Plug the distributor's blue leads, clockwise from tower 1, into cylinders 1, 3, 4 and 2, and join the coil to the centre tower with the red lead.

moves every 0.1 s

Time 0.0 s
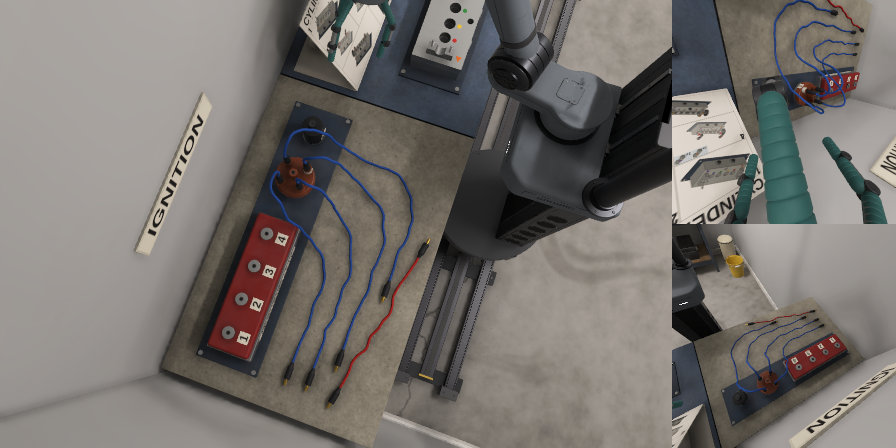C579 R502789406477585453539463415128e563704409

hold
B500504500
B500513500
B501526500
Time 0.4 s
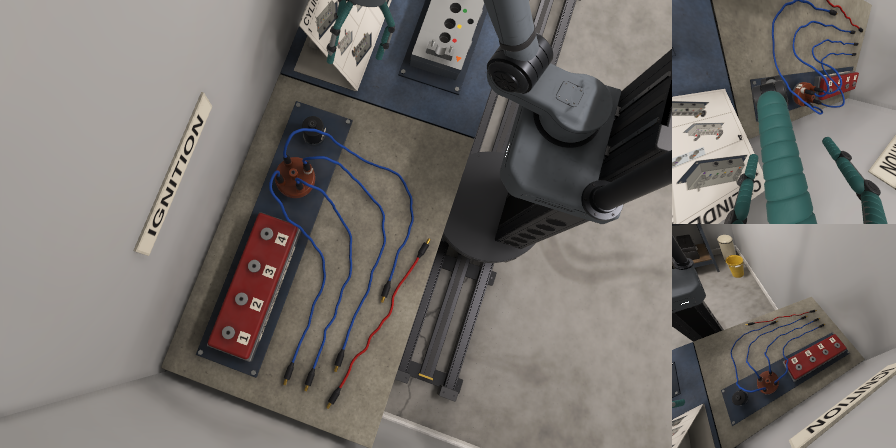C579 R501789404477585452539463416128e562704407

B501538500
B501548501
B501556501
B501561501
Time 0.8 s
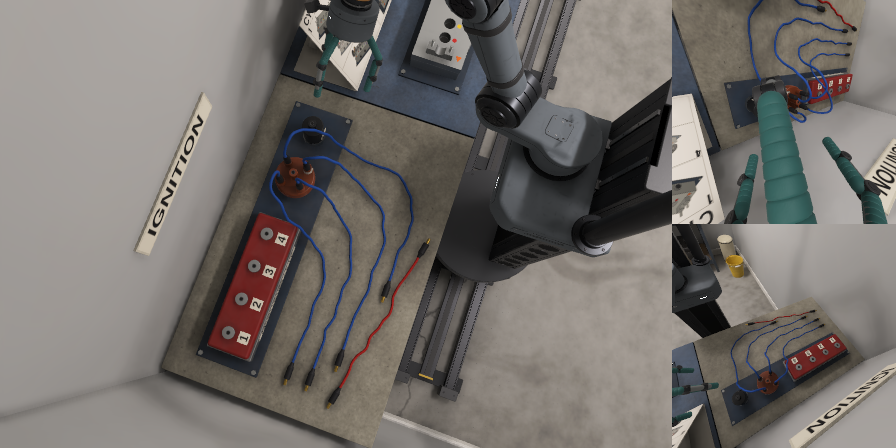C579 R493789382477585452539463416128e555704388

B502563500
B502561500
B501557500
B501550501
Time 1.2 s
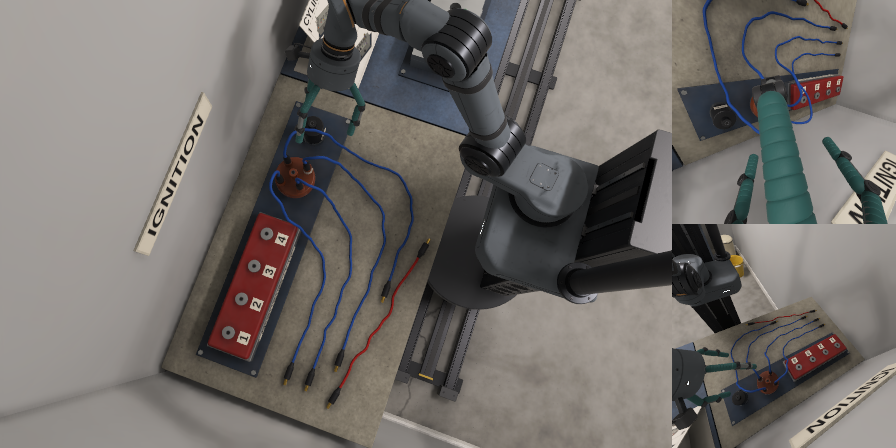C579 R484789357478585453539463416128e546704363

B501541501
B501530500
B501518500
hold
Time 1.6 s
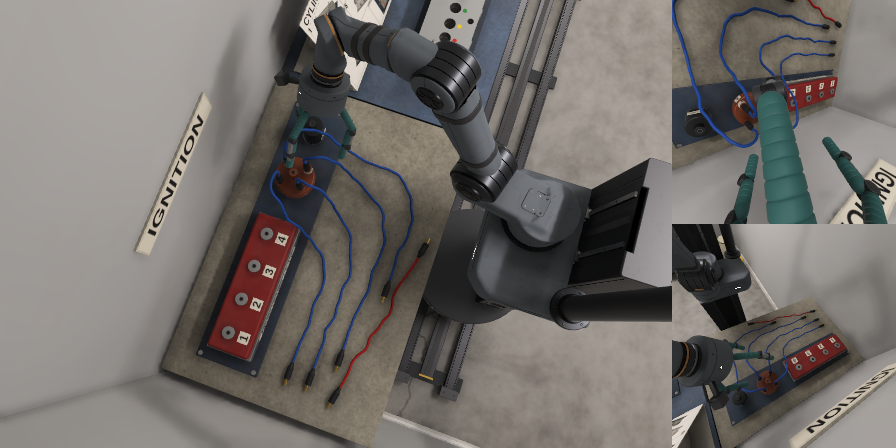C579 R479789345478585453539464416128e540704349

hold
hold
hold
hold
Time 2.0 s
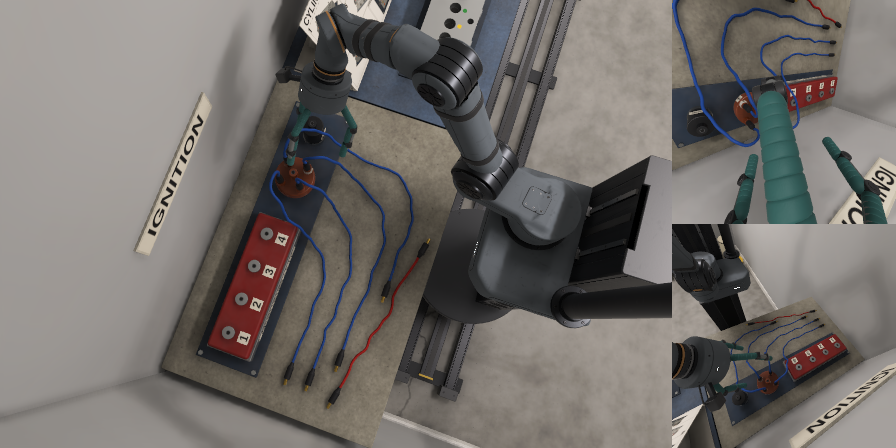C579 R480789347477585453539463416128e541704350

hold
hold
hold
hold
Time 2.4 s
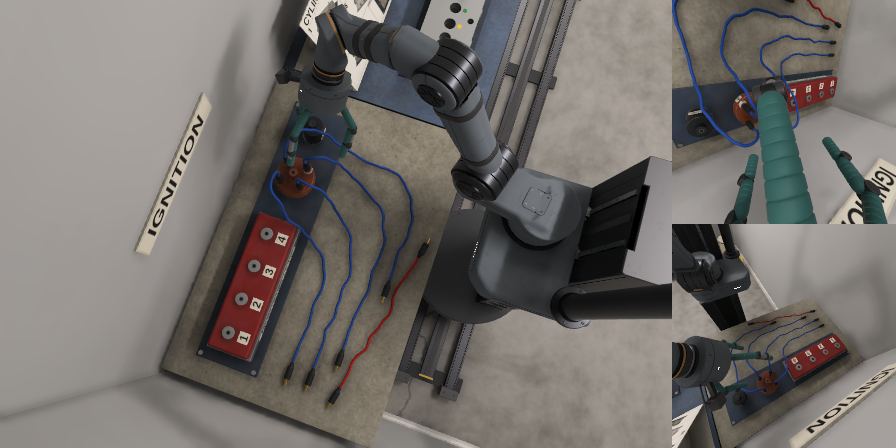C579 R480789346478585453539463416128e541704349

R501503488500496502460
R503506475501492504460
R505508462501487507460
R506509454501482510460
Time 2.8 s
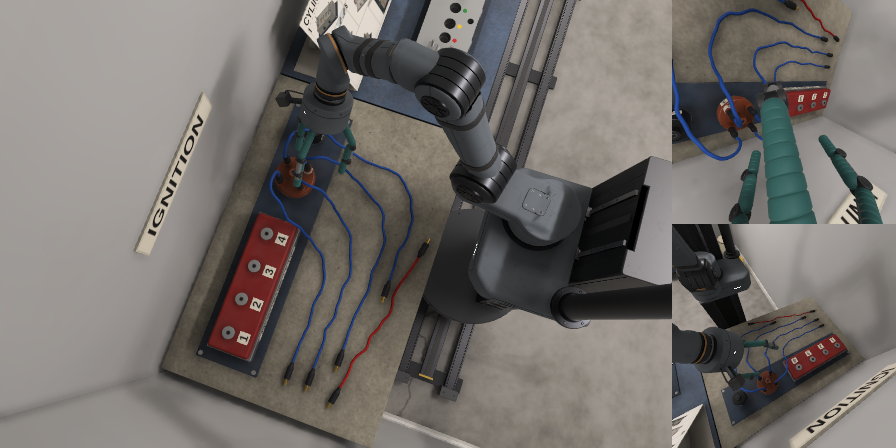C579 R481792334478584450555468423113e541702345

R506510450502479512460
R506510448502477513460
R506510449502477514460
R506510452503477514460
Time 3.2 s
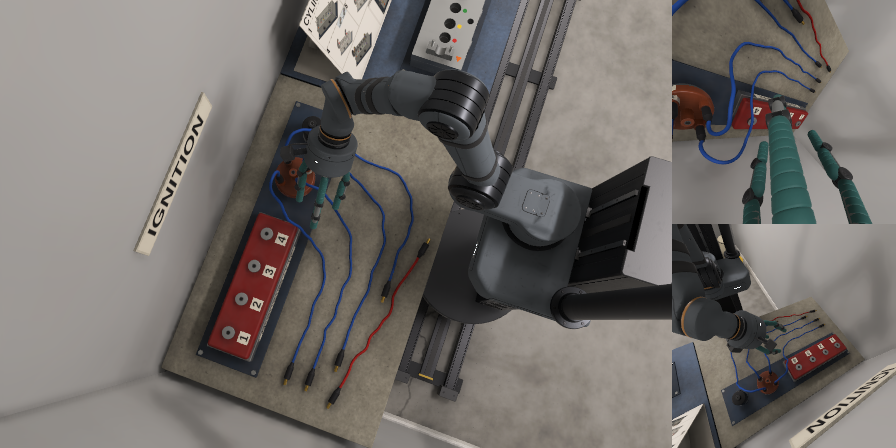C579 R484796311479581446582485445077e542700335

R507509453503477514460
R506509454503477515460
R506509455503478515467
R506509456502478515500
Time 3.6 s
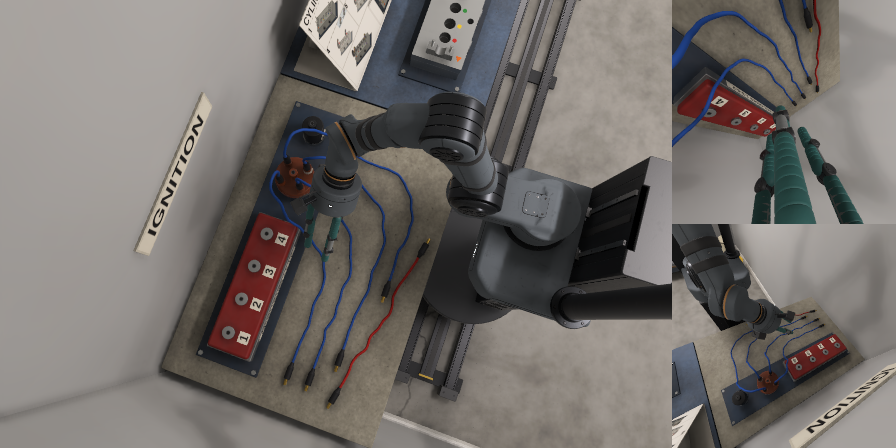C579 R486801291480580443597508477041e541699326

R506509456502478515500
R507510456503478516500
R507511455503478517500
R507512455503478517500
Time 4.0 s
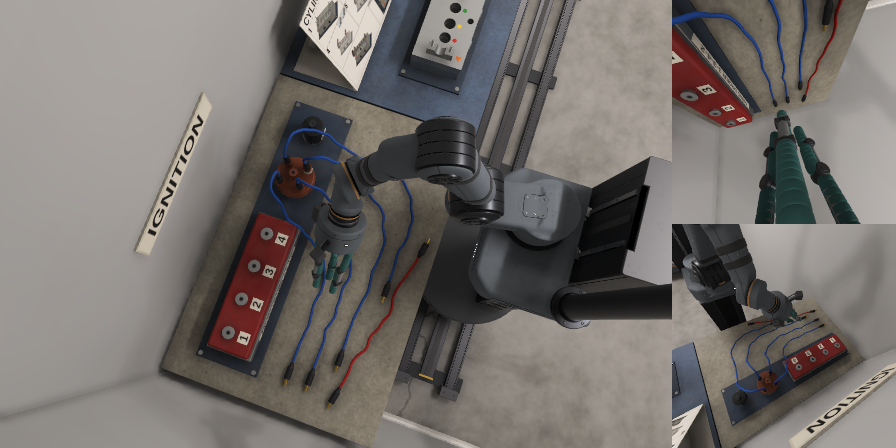C579 R489805271480577440594532510030e538700316

R507513455503479517500
R507514456502479517500
R508516455502479517500
R508519455503480518500
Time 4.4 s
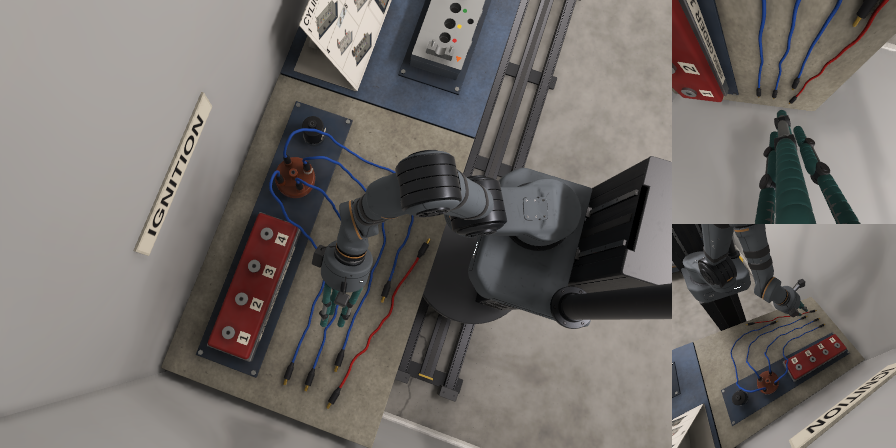C579 R492812252480575437575553540030e531703304

R508525455503480519500
R508532457503480518500
R506541464504481518500
R505548473504483518500
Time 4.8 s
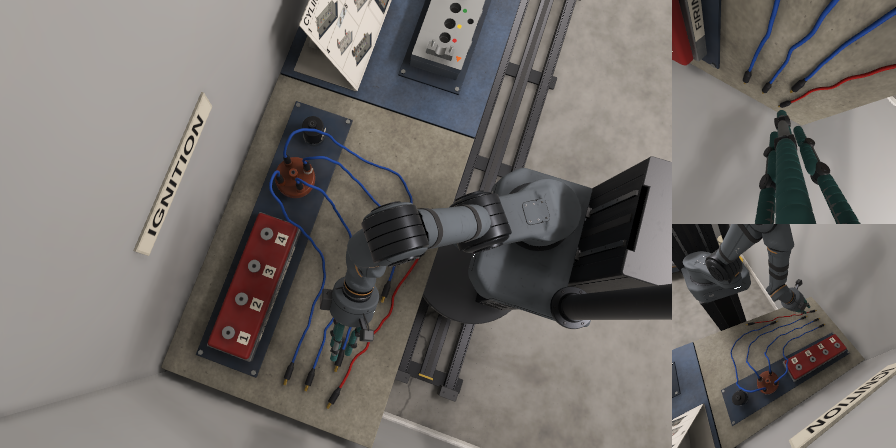C579 R495828234479574436543566561030e519713286

R503549485503487516500
R501544494502491512500
R500534499501496507500
R500523500
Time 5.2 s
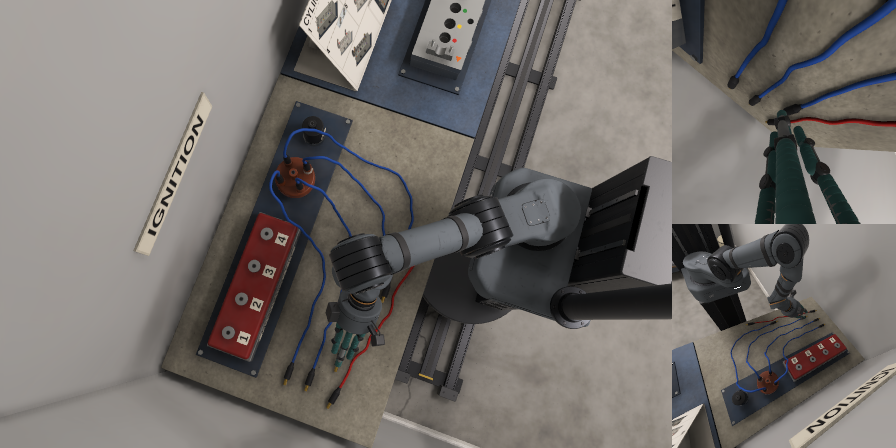C579 R496846232476572436526569568030e506733277

R499511500
R500503500500500500500
hold
hold
R500501502499500500500
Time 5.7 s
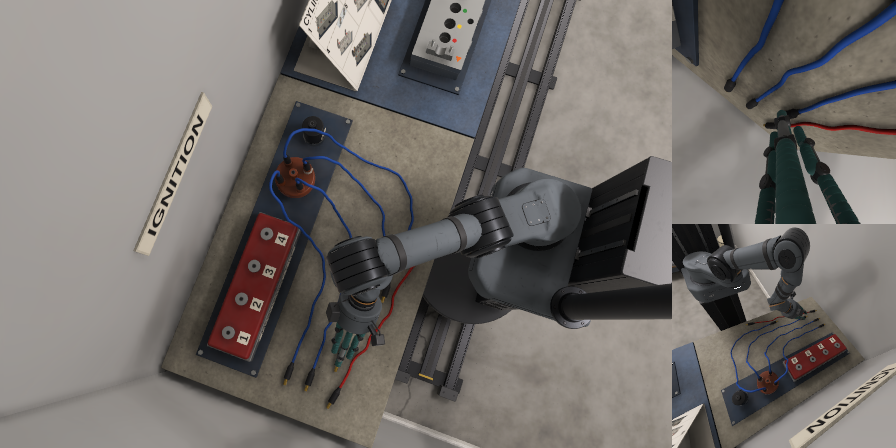C579 R496848232475572435526569568030e504736276

R501502503498500500500
R500505503496500501500
R500508502494500502500
R500509501495500502500
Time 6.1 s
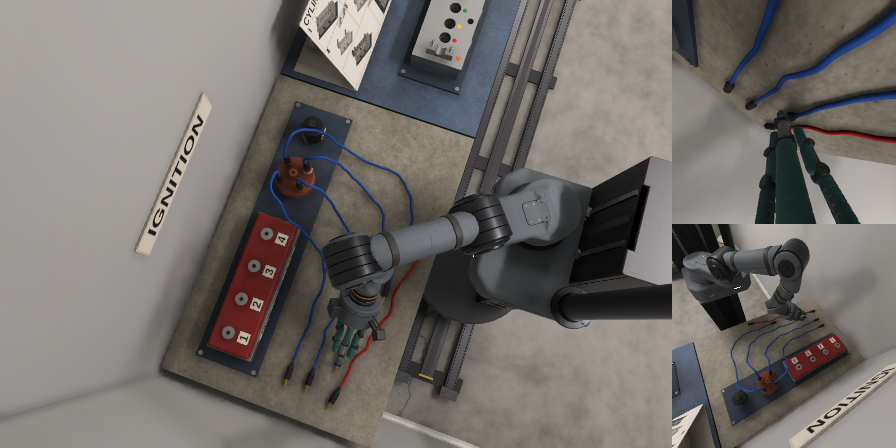C579 R496850233474568432524573564030e501743279

R501508501
R501507500
R500505500
hold
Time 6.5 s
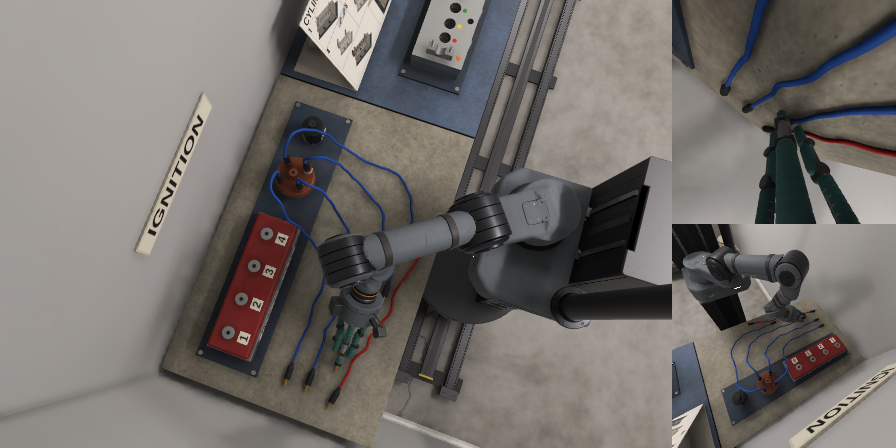C579 R496853233474567430524575562030e499748280

hold
R500500500
hold
R500500500500500500470
R500501500
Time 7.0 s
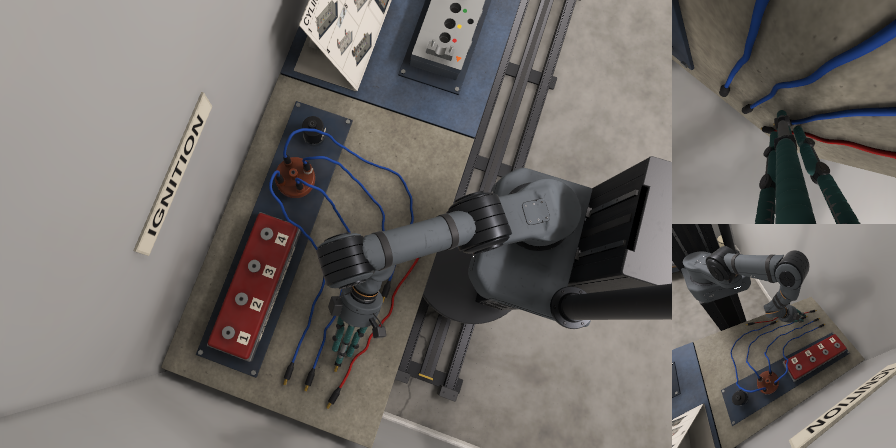C579 R496853233474567430524575562028e499748280

R500502500
hold
hold
hold
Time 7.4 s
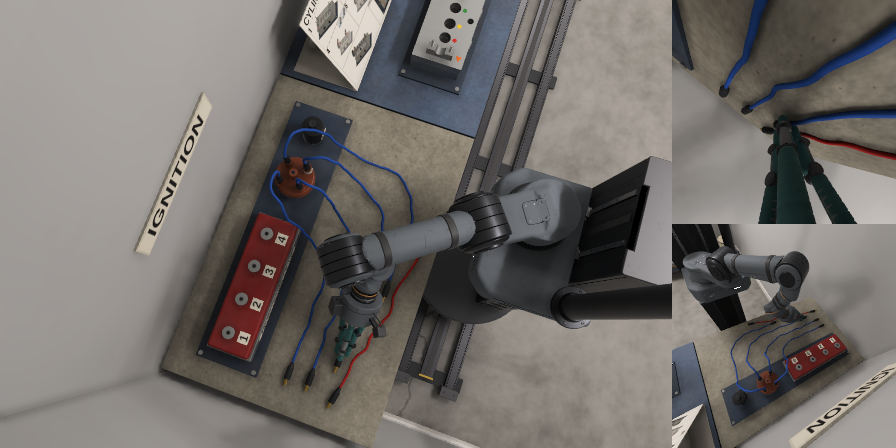C579 R496853233474567430524575562014e499748280

hold
hold
hold
hold
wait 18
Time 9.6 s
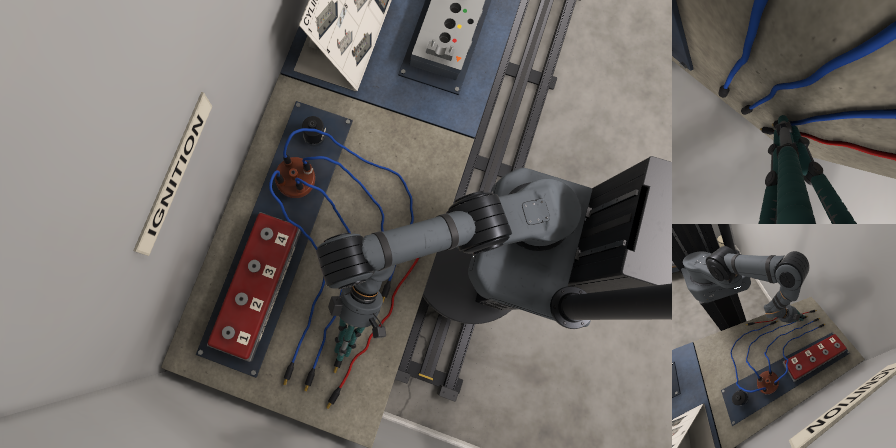C579 R496853233474567430524575562013e499748280

R499489500501499502500
R496476501502497505500
R490465503504491509500
R483459506506487513500
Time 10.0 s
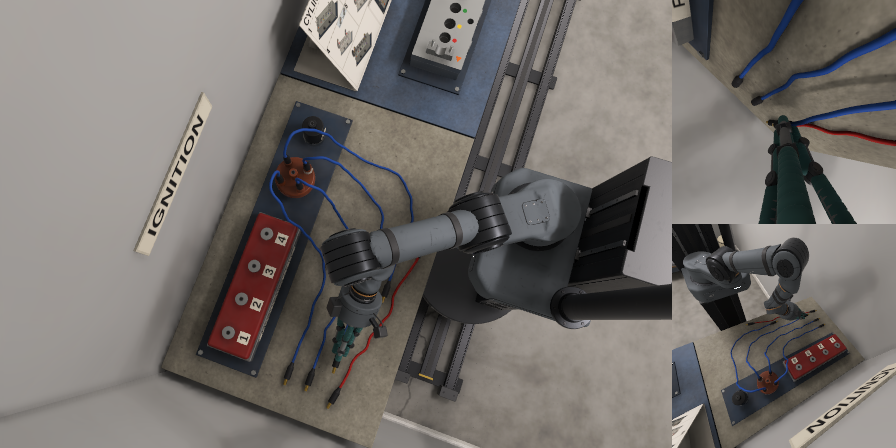C579 R495847233473567431518574565013e502737281

R478458508508485517500
R475459508509484520500
R474462507510485521500
R474465507511487521500
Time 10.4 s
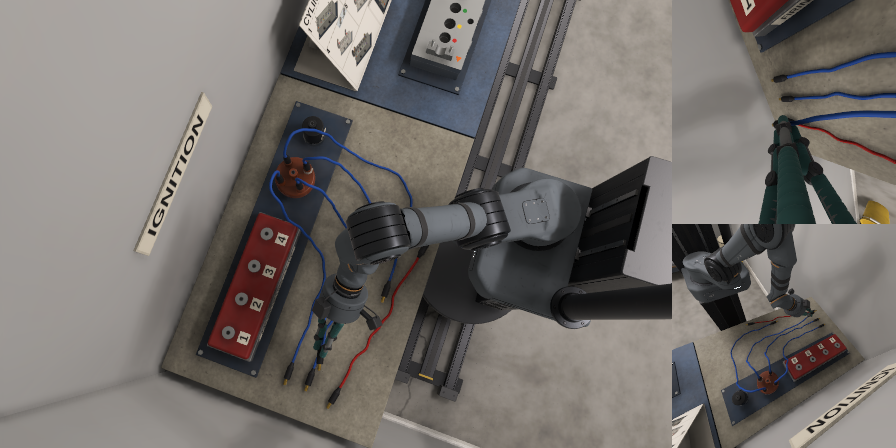C579 R485828237470569434483565574013e514717288

R472467507513488521500
R471469507514488520500
R471471507515488519500
R470474507516489519500
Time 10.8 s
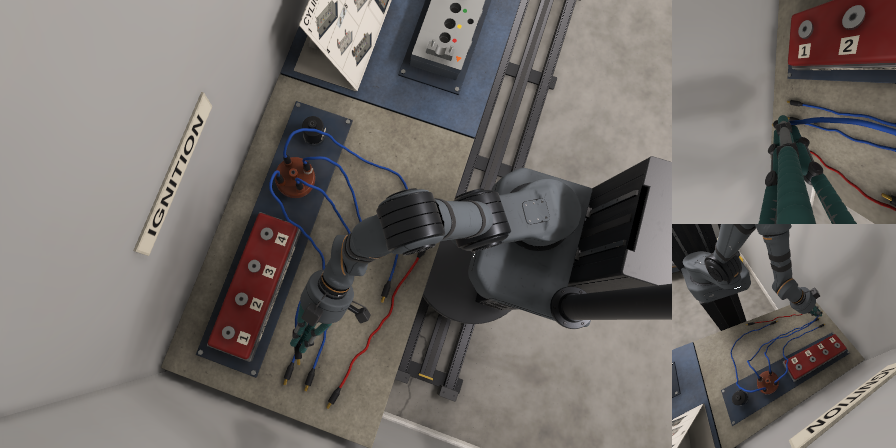C579 R472812241460571442448534578013e526707290

R470477506517490519500
R471479506518490517500
R470480505520490516500
R469482505521490516500e507498494
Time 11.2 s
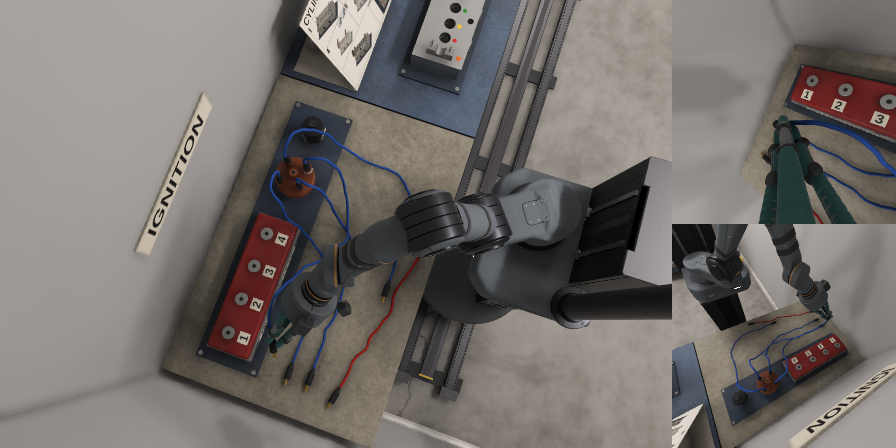C579 R459803243450574456431497573013e532704288

R470485504521491515500e503500492
R470487504521491514500
R469490503522491513500e494506489
R468493503524492512500e490510486
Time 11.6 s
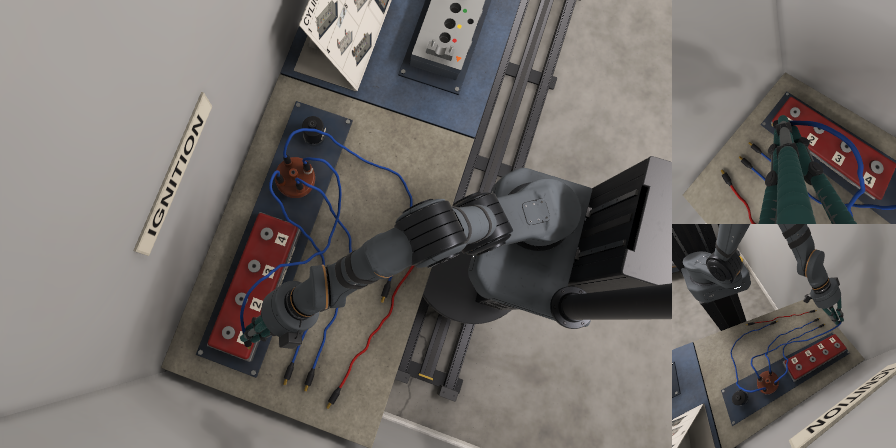C579 R448798245441575470426465558013e531705285

R467500503524493510500
R468508501524493508500
R471520499525492507500
R476532497525491504500
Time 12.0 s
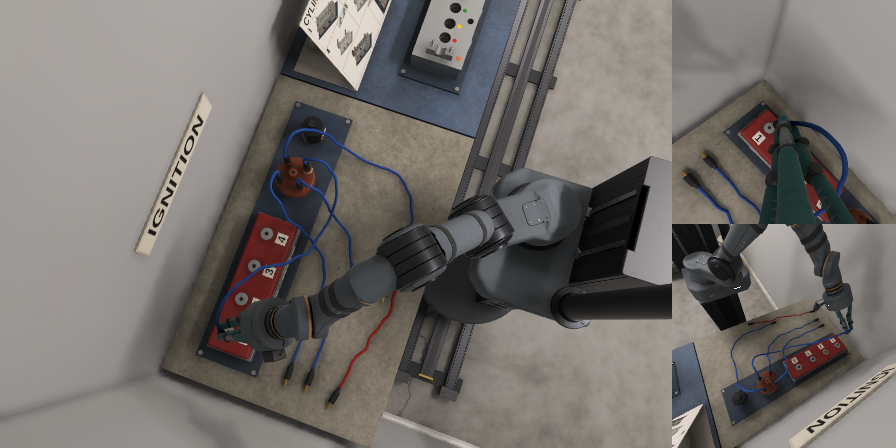C579 R433802246433574492427437527013e524713275

R484538496522492501500
R492541495517494499500
R498535497509496499500
R500525499
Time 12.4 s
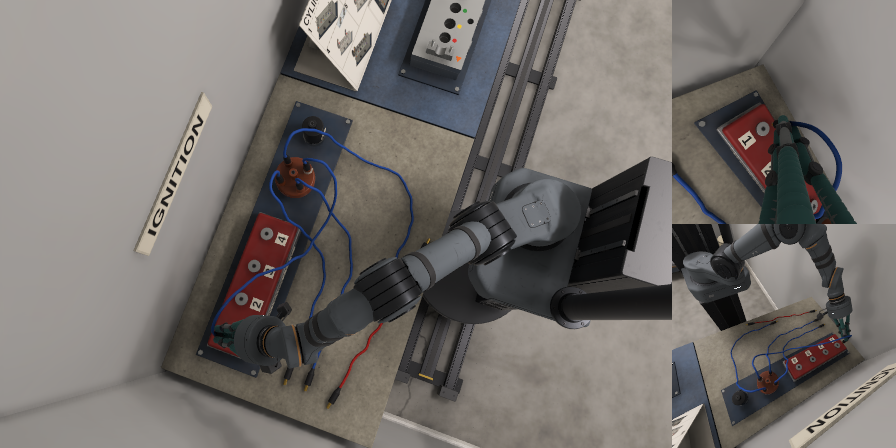C579 R428818244433574505426433503013e516725265

R501514501
hold
hold
hold
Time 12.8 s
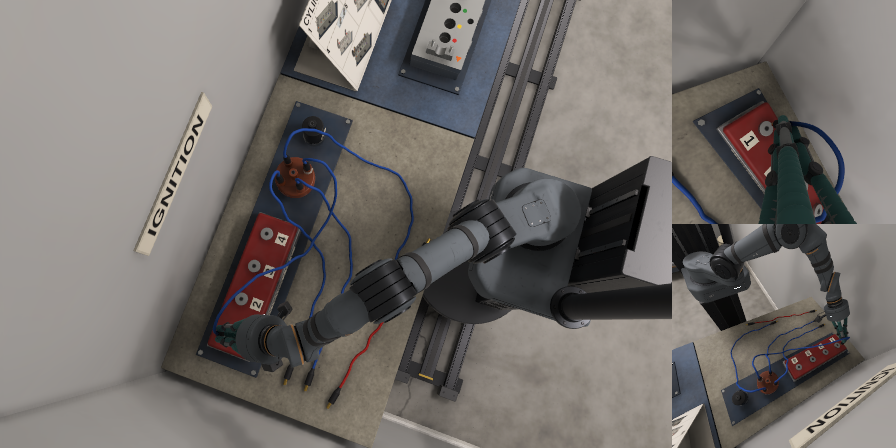C579 R428821245434575504425433503013e515727265

hold
hold
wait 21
R501502500
R503504500501500501500
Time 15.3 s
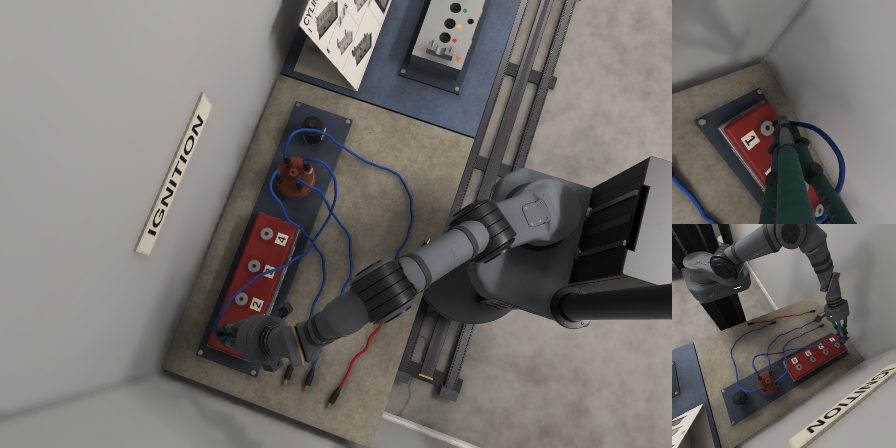C579 R428822245434575505425433503013e515727264

R503505500
R503505500
R503505501
R503505500501500500500
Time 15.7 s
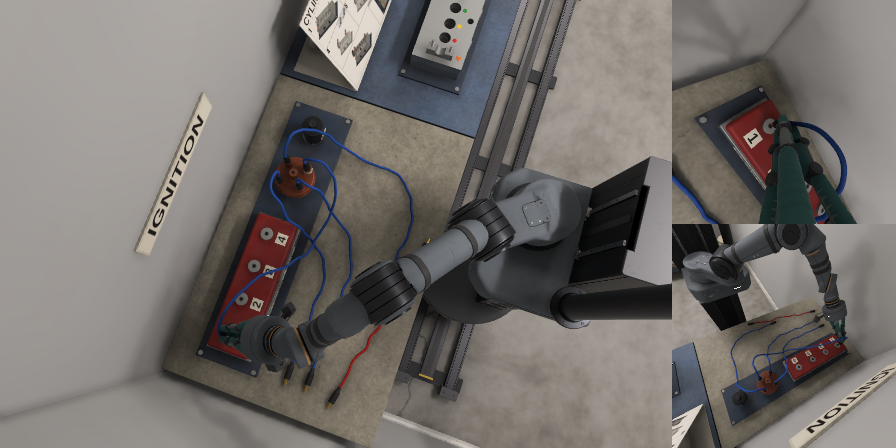C579 R429824245433574505426433503013e514728264

R503505500
R502505500
R500505501
R500505500
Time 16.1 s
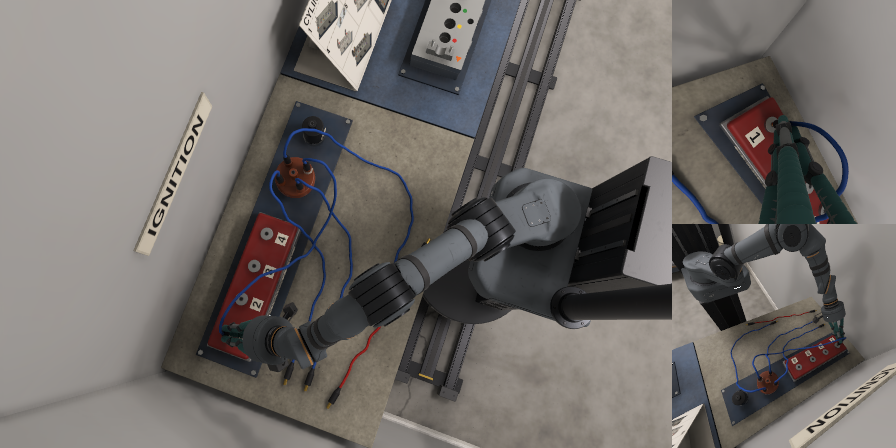C579 R430826245433574506426433502013e514730263

R500506500
R500506500
R500507500
R500509500
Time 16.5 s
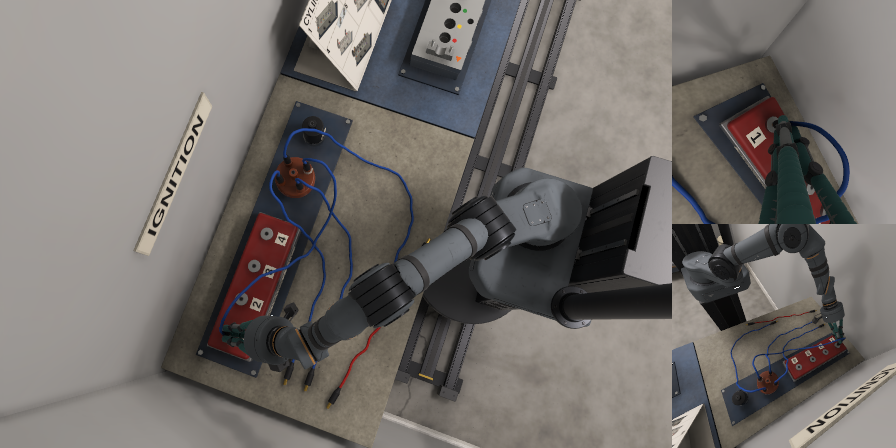C579 R430827245432573506427432502013e514731263

R501511500
R501512500
R501511500
R502514501
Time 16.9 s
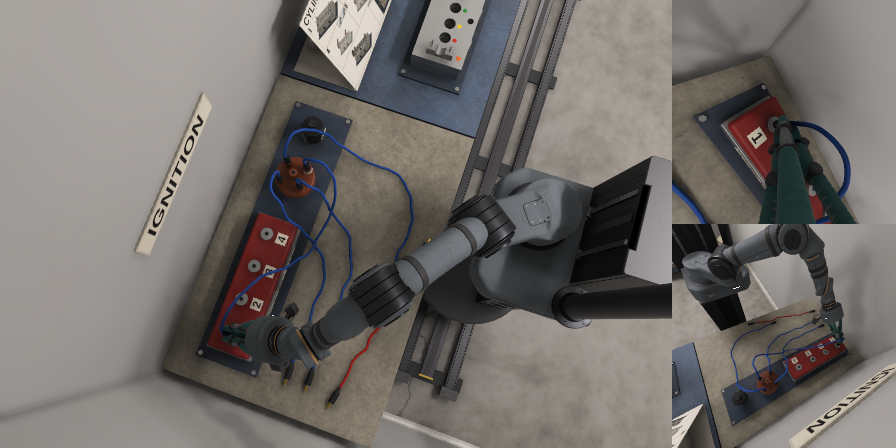C579 R430828245431572506428431502013e513732263

R502516501
R502518501
R502520501
R503522501
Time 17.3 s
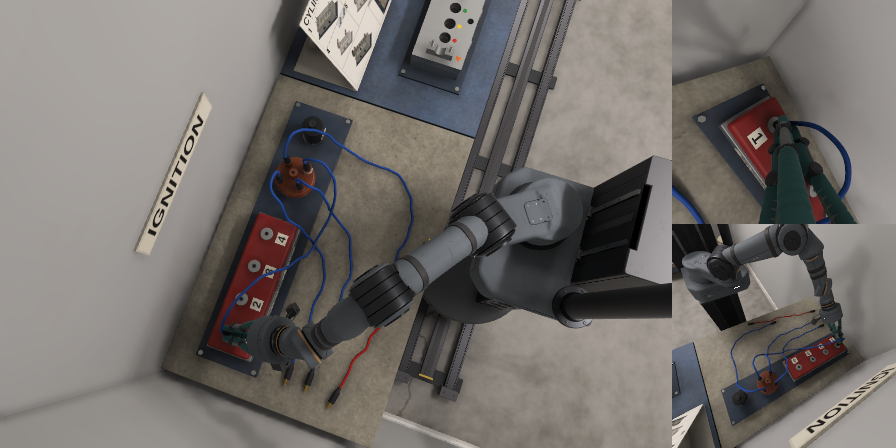C579 R430829245430571506429430502013e513733263

R503524501
R503526501
R504526501
R505527501
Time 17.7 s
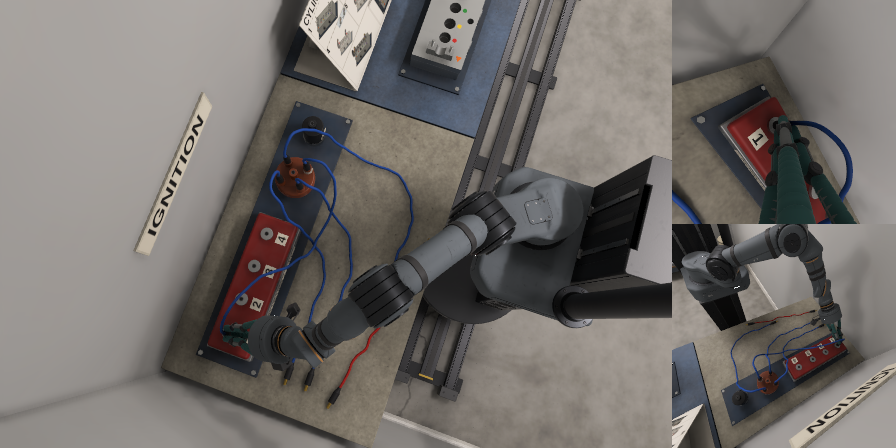C579 R430830245429570506430428502013e513734262

R505530501
R496504498500500499500
hold
hold
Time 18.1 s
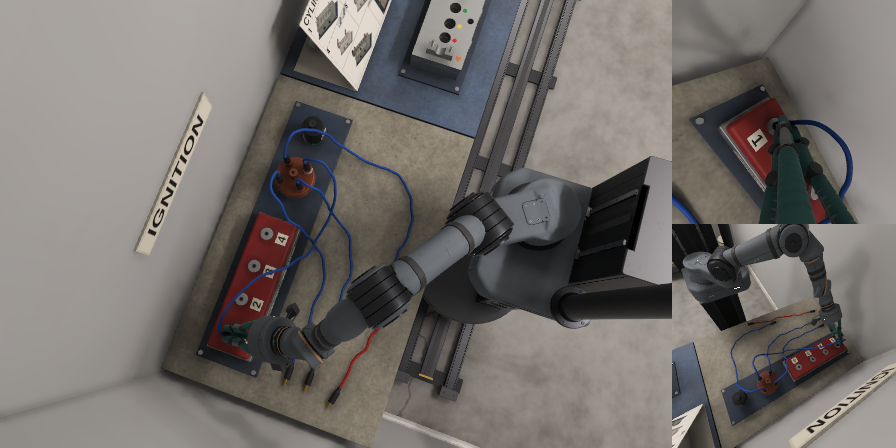C579 R430830245429570506430428502013e513734262

hold
hold
hold
hold
R498501498
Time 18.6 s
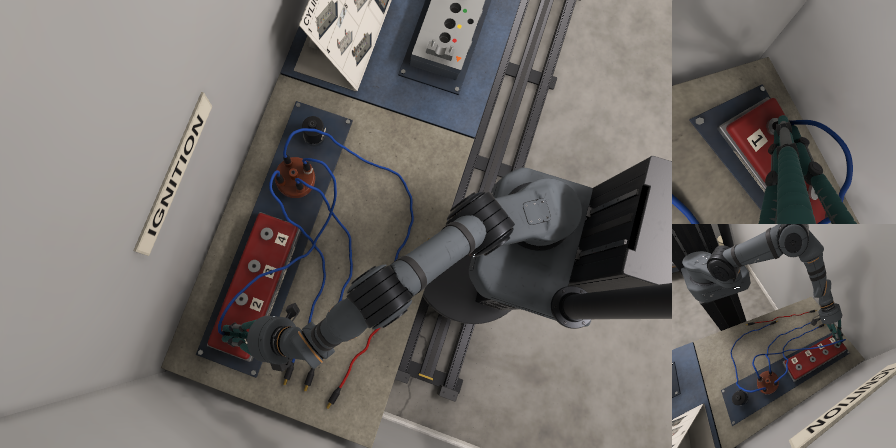C579 R430830245429570506430428502013e513734262

R498499498
R498498498
hold
hold
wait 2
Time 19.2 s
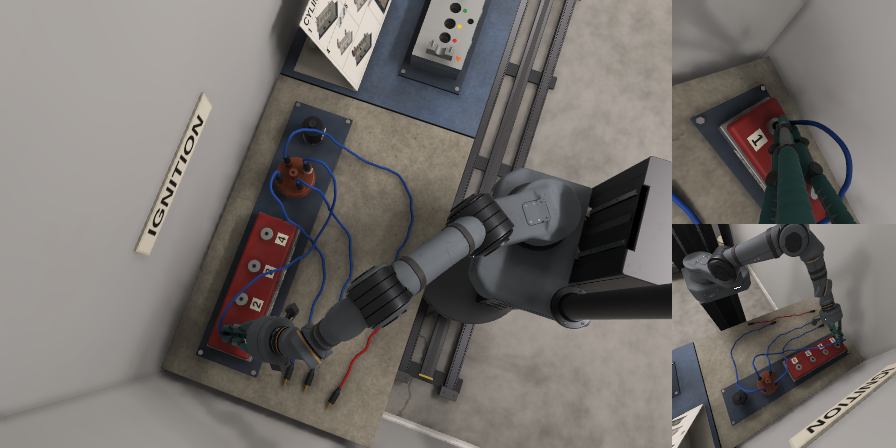C579 R430830245430571506429429502012e513733262

hold
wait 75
R499498498500500501518
R501496498
R507489498
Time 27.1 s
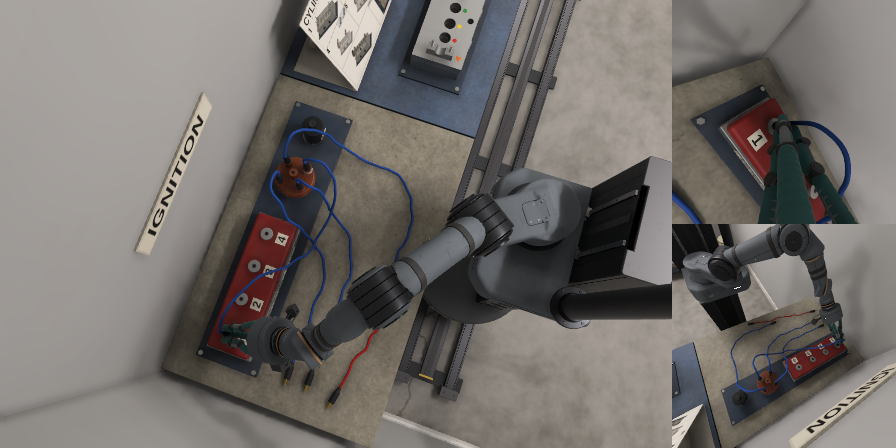C579 R430829245429570506430429502017e513733262

R515483498
R526475498
R533469497498500500500
R535468495490504499500
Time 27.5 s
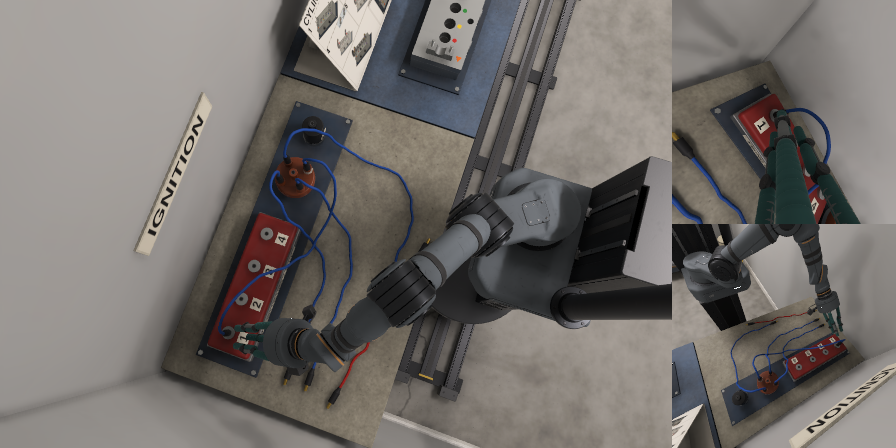C579 R442817243429570504430429505031e522722263

R534471495481508497500
R530477495477510495500
R527483494476511493500
R524489490476510492500
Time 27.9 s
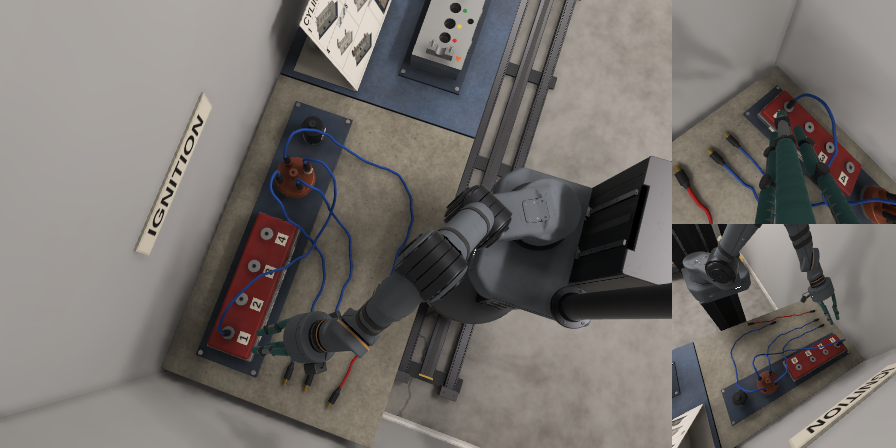C579 R455807240433573489429441538031e532710273

R523493488476510490500
R522497487477510488500
R520499486477510488500
R518502486478510487500
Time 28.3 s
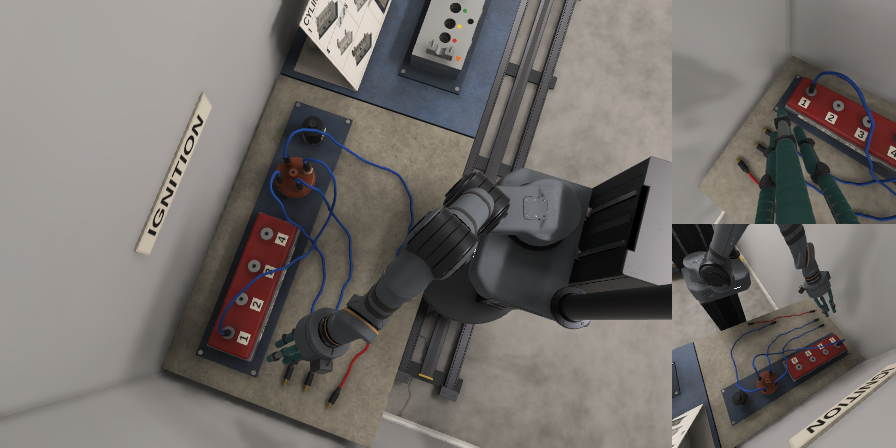C579 R464806234442577473430470565031e536707281

R516505487479509486500
R515507487480510485500
R514509487480511485500
R513511486480511484500
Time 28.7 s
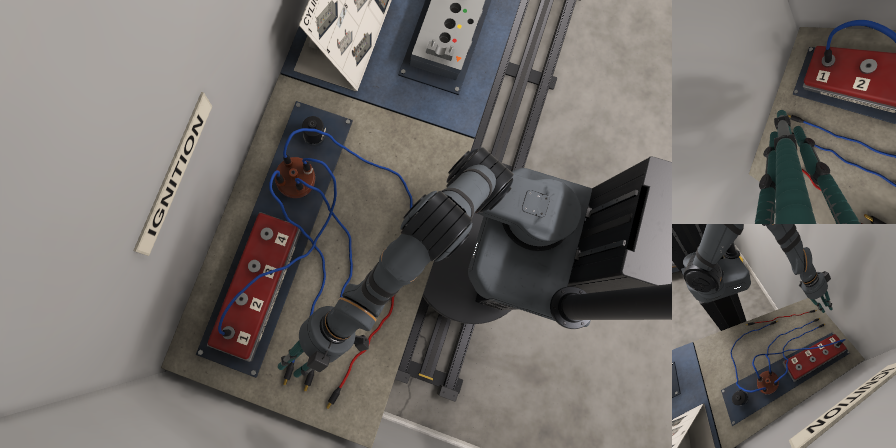C579 R470809228453578458439506579031e535711289

R513513487481511483500
R511516489482512483500
R509519489483512482500
R508522491484513482500
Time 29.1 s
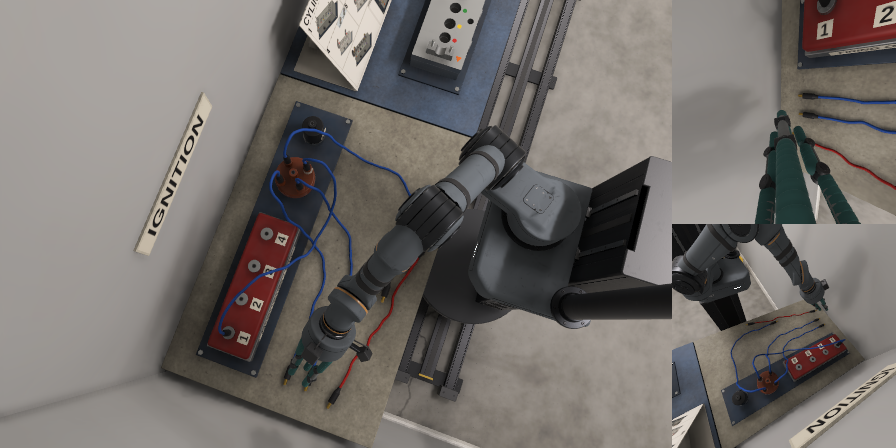C579 R475816223464576446461541583031e534721294

R505524493485514482500e491525503
R504526495486515481500
R502528495487515482500
R501532498488515482500
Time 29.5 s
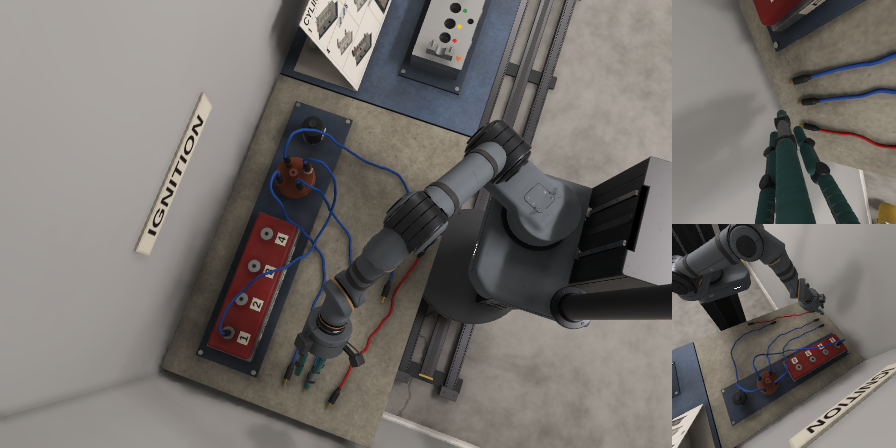C579 R477829220471573438494563577031e530732294

R500534499489515482500
R499535500491514484500
R499535499493511487500
R499529500496506493500
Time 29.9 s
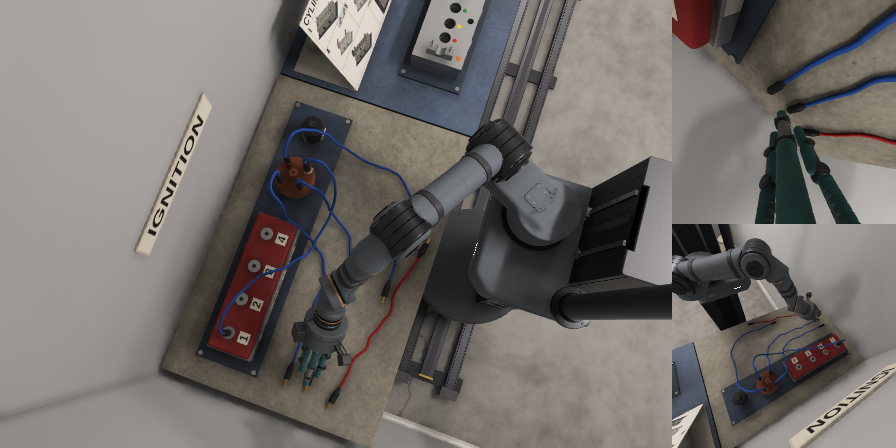C579 R476842220475571434521570568031e524745293

R500521501498502498500
R501511501
hold
R500500500
hold
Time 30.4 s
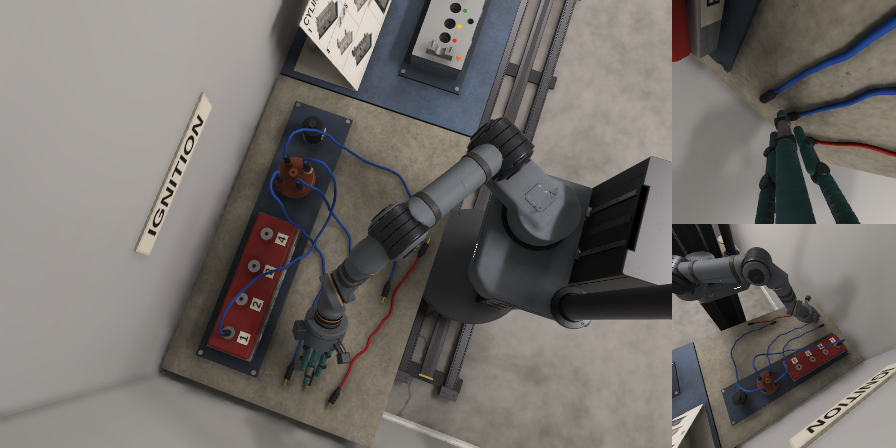C579 R476848220475570433524571566031e524751294

hold
R502500500
R503500499498500500500
R503504499496500501500
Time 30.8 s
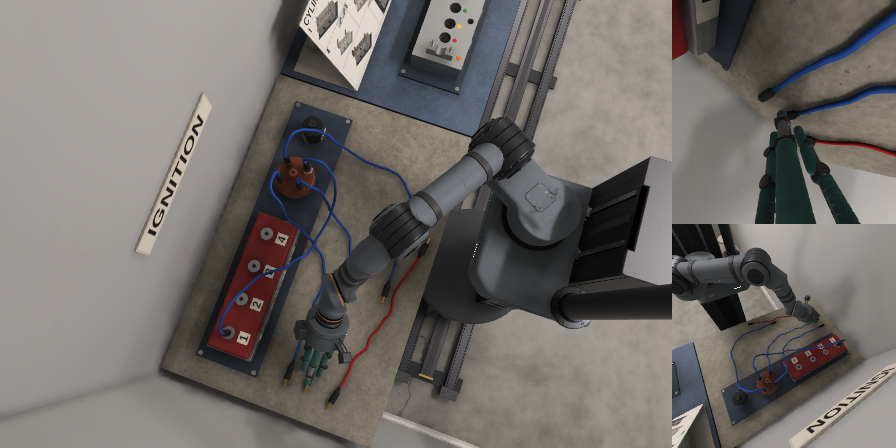C579 R477848220475569433524572565031e524751294

R502508501495500501500
R501509501
R500509501498500500500
R500508500
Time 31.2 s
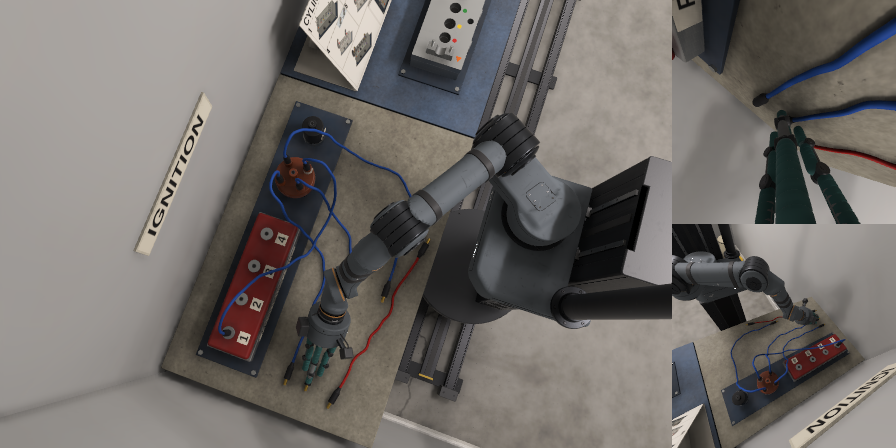C579 R477852220474566429523575561031e525757296

R500505500
hold
hold
hold
R500501500500500501470
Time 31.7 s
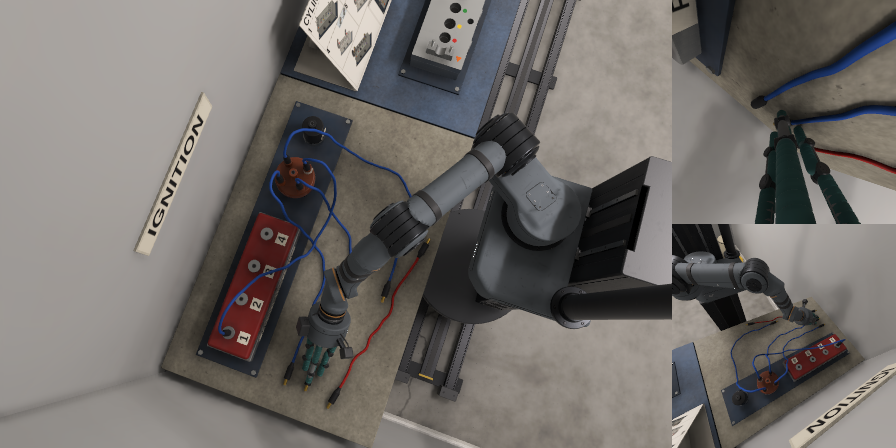C579 R478853220474566429523576561031e525758296

R500502500
hold
hold
hold
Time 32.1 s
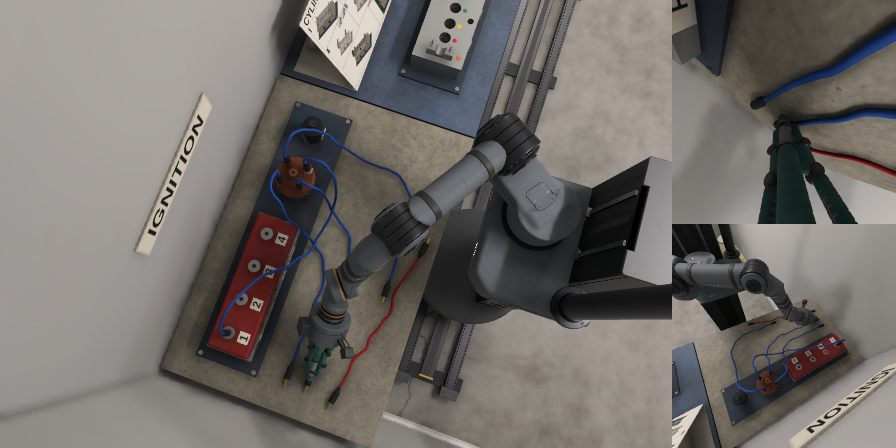C579 R478853220473565429523576561015e525759296

hold
hold
hold
hold
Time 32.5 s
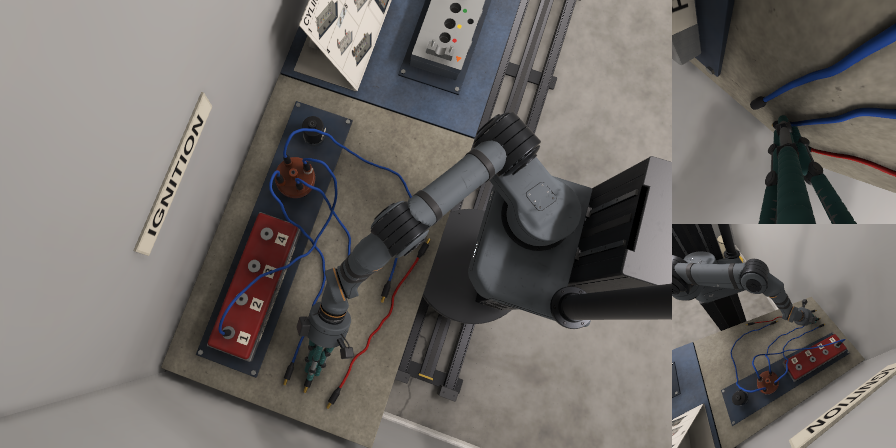C579 R478853220473565429523576561013e525759296

hold
hold
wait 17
R499488502501499502500
R498475504502498505500
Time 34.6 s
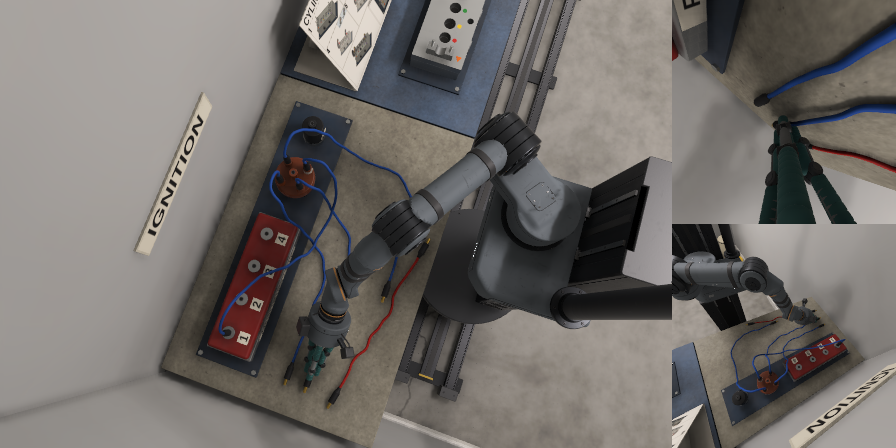C579 R477851221473565429521576562013e526758296

R495464510506496510500
R493458515509493515500
R490455521511491519500
R488457525513489520500
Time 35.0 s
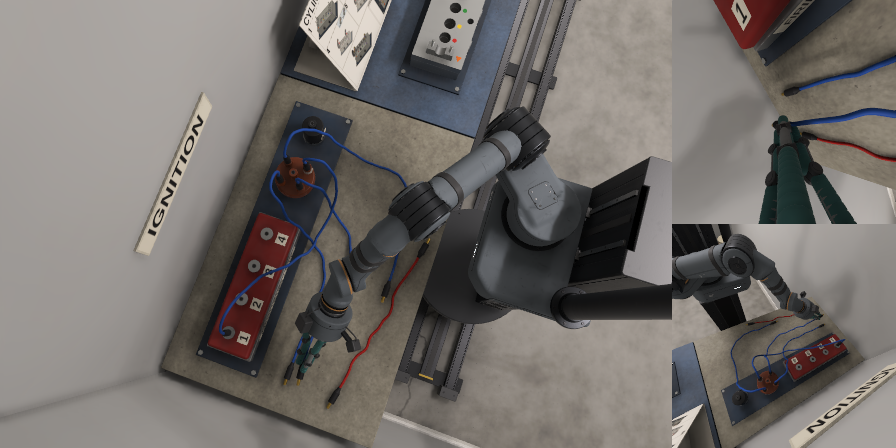C579 R474831228464567435495568573013e533743302

R486461527515489520500
R485465527516489519500
R485469527516490518500
R486472529517490518500
